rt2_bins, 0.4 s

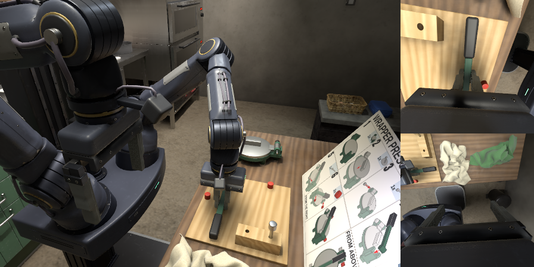R 326 -301 297, 0 0 -100, 0 -100 0, 110. L 430 -28 31, -1 0 -100, -100 -4 1, 16. Base. Camera 544 -548 562, -28 82 -50, 95 31 -1

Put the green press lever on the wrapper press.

0 128 128 128 128 128 128 0 132 158 171 132 124 176 255 128 128 128
